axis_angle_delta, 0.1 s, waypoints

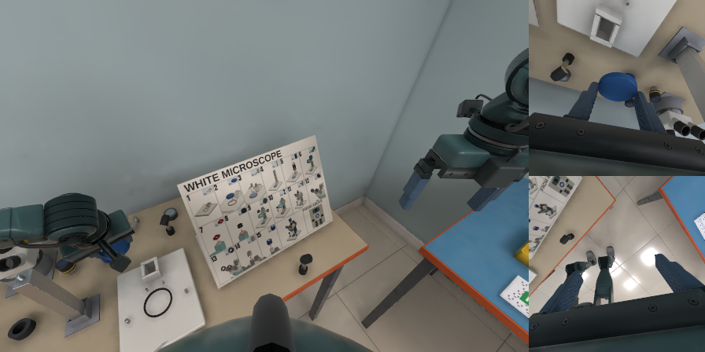R 369 -297 330, 0 1 -100, 0 -100 -1, 110. L 379 365 148, 30 28 -91, -65 76 2, 54. Base. Camera 113 2 610, 75 2 -66, 2 -100 0

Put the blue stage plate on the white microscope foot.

right position: 0.0 0.0 0.0; rotation: -0.97 0.25 -0.06 0.4
left position: -6.1 -7.2 -5.5; rotation: -0.02 0.02 1.00 14.7; gripper: 4.4
base: 0.0 0.0 0.0
